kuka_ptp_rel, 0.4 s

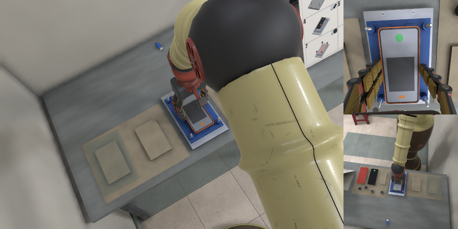R joints 37 33 30 86 0 32 -9, 506 -357 58, -1 0 -100, -46 -89 0, 73. Torso joints 330. Base. Camera 236 -27 900, 33 -29 -90, -82 -55 -13

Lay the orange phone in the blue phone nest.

PTP_REL {A1 -0.06, A2 1.17, A3 0.31, A4 -0.72, A5 0.00, A6 -0.74, A7 0.07}
GRIP(64.9)
